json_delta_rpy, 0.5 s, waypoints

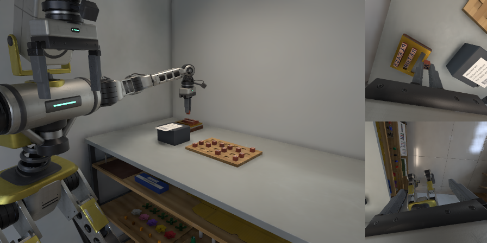R 313 -135 336, 0 0 -100, 0 -100 0, 110. L 164 708 121, 0 0 -100, 2 -100 0, 15. Base. Camera 724 -478 396, -43 87 -25, 89 45 0

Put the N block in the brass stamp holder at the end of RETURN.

{"right": {"position": {"x": -0.1, "y": -0.5, "z": -0.2}}, "left": {"position": {"x": -67.4, "y": 64.9, "z": -31.9}, "rotation": {"roll": 0.4, "pitch": 0.4, "yaw": -15.9}, "grip": 0.00}, "base": {"forward": -0.1, "left": 0.0, "turn_left": 0.0}}
